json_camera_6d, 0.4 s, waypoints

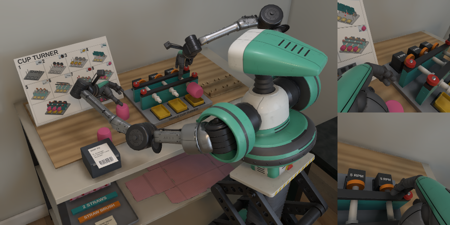R 49 -191 1744, -16 78 61, -5 -62 78, 72, tips 15 3 124, 24 90 126, 7 91 125, -10 40 66, -21 39 59. L -211 -67 1650, 71 50 49, 12 60 -79, 79, tips 15 0 124, 24 -94 125, 6 -94 125, -10 -40 66, -21 -39 60. Base. Camera 1064, -1 -80 -61
{"right": {"position": [0.049, -0.191, 1.744], "rotation": [-0.986, -0.091, -0.136, -0.050, -0.625, 0.779], "gripper": 0.072, "thumb": [0.015, 0.003, 0.124], "index": [0.024, 0.090, 0.126], "middle": [0.007, 0.091, 0.125], "ring": [-0.010, 0.040, 0.066], "little": [-0.021, 0.039, 0.059]}, "left": {"position": [-0.211, -0.067, 1.650], "rotation": [0.694, -0.618, -0.370, 0.118, 0.605, -0.788], "gripper": 0.079, "thumb": [0.015, 0.000, 0.124], "index": [0.024, -0.094, 0.125], "middle": [0.006, -0.094, 0.125], "ring": [-0.010, -0.040, 0.066], "little": [-0.021, -0.039, 0.060]}, "base": [0.000, 0.000, 0.000]}

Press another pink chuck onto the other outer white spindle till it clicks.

{"right": {"position": [0.009, -0.205, 1.781], "rotation": [-0.867, 0.300, -0.398, -0.499, -0.527, 0.688], "gripper": 0.072, "thumb": [0.014, 0.003, 0.124], "index": [0.024, 0.090, 0.126], "middle": [0.007, 0.090, 0.126], "ring": [-0.010, 0.040, 0.066], "little": [-0.022, 0.039, 0.058]}, "left": {"position": [-0.211, -0.055, 1.659], "rotation": [0.698, -0.617, -0.364, 0.120, 0.602, -0.790], "gripper": 0.079, "thumb": [0.015, 0.000, 0.124], "index": [0.024, -0.093, 0.125], "middle": [0.006, -0.093, 0.125], "ring": [-0.010, -0.040, 0.066], "little": [-0.021, -0.039, 0.060]}, "base": [0.000, 0.000, 0.000]}
